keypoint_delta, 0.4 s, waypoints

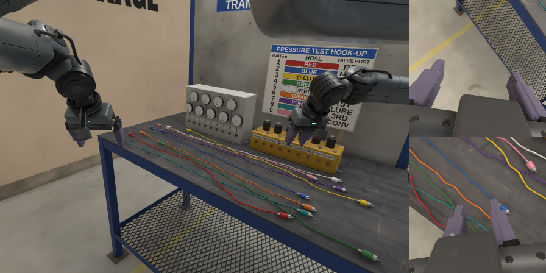R 305 273 690, -6 88 48, 99 -1 12, 36. L -270 258 582, -4 87 48, 100 0 8, 94. Base. Camera 492, 2 37 93, 100 -5 0

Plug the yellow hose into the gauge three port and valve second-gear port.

R500500500500500500500500501 L500500500 B506503490
